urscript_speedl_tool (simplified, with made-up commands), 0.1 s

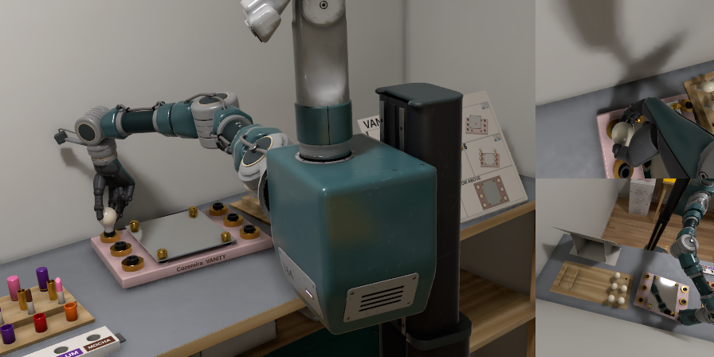R -419 587 1529, -13 90 -41, 29 43 85, 35, tips 16 21 124, 24 71 125, 6 72 125, -10 40 63, -21 39 57. Base. Camera 677, -2 32 95, 100 7 0

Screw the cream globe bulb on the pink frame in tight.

speedl(in_tool([-0.001, 0.000, -0.004, 0.01, 0.29, 0.63]), a=5)
rq_move(201)
set_thumb([-0.007, 0.010, 0.003])
set_index([0.000, 0.000, 0.000])
set_middle([-0.008, -0.013, -0.001])
set_ring([0.000, 0.000, 0.000])
set_little([0.000, 0.000, 0.000])
set_base([0.000, 0.000, 0.00])
